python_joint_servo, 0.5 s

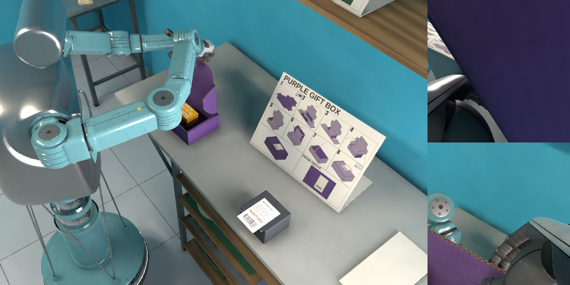R joints 98 -1 -84 66 72 -58 57, 563 154 1070, -13 32 -94, 93 37 0, 17, tips 15 31 125, 21 63 125, 4 63 125. L joints 61 26 -41 45 90 -80 -60, 566 213 855, -22 -17 -96, -41 91 -7, 96, tips 15 12 123, 21 -106 124, 4 -107 125. Torso joints 313. Base. Camera 221 -1121 2091, 20 64 -74, 95 -30 -1
right.servo_j([1.708, -0.025, -1.462, 1.154, 1.256, -1.010, 0.987])
right.gripper.move(0.017)
right.move_thumb(0.015, 0.031, 0.125)
right.move_index(0.021, 0.063, 0.125)
right.move_middle(0.004, 0.063, 0.125)
left.servo_j([1.068, 0.453, -0.713, 0.780, 1.569, -1.389, -1.053])
left.gripper.move(0.096)
left.move_thumb(0.015, 0.012, 0.123)
left.move_index(0.021, -0.106, 0.124)
left.move_middle(0.004, -0.107, 0.125)
torso.move(0.313)
base.move(0.000, 0.000, 0.000)

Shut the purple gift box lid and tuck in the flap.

right.servo_j([1.706, -0.049, -1.455, 1.100, 1.269, -1.005, 0.951])
right.gripper.move(0.000)
right.move_thumb(0.015, 0.043, 0.125)
right.move_index(0.021, 0.051, 0.126)
right.move_middle(0.004, 0.053, 0.125)
left.servo_j([1.068, 0.453, -0.713, 0.779, 1.569, -1.389, -1.054])
